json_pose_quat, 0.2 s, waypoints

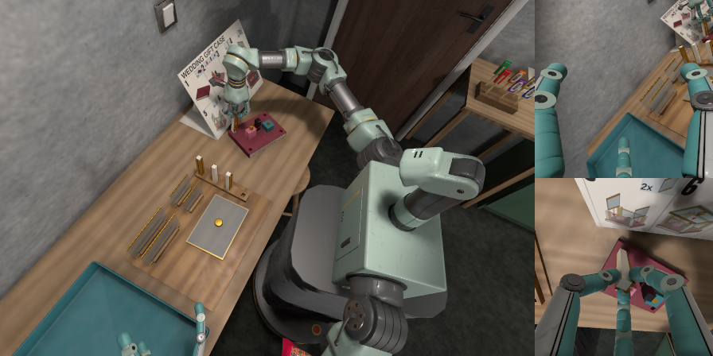R 529 -400 136, 0 0 -100, -59 -81 0, 15, tips 0 -14 145, 14 8 146, -14 8 146. L 458 337 322, 68 -73 -7, -73 -68 -10, 142, tips 0 82 147, 71 -41 147, -71 -41 147. Camera 332 302 928, 1 -50 -86, -96 -24 13
{"right": {"position": [0.529, -0.400, 0.136], "rotation": [0.001, 0.951, -0.310, 0.002], "gripper": 0.015, "thumb": [0.000, -0.014, 0.145], "index": [0.014, 0.008, 0.146], "middle": [-0.014, 0.008, 0.146]}, "left": {"position": [0.458, 0.337, 0.322], "rotation": [0.239, 0.656, -0.325, 0.638], "gripper": 0.142, "thumb": [0.000, 0.082, 0.147], "index": [0.071, -0.041, 0.147], "middle": [-0.071, -0.041, 0.147]}}

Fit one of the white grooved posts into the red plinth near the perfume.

{"right": {"position": [0.529, -0.397, 0.134], "rotation": [0.015, 0.951, -0.310, -0.002], "gripper": 0.000, "thumb": [0.000, -0.008, 0.142], "index": [-0.001, 0.003, 0.139], "middle": [0.000, 0.004, 0.139]}}
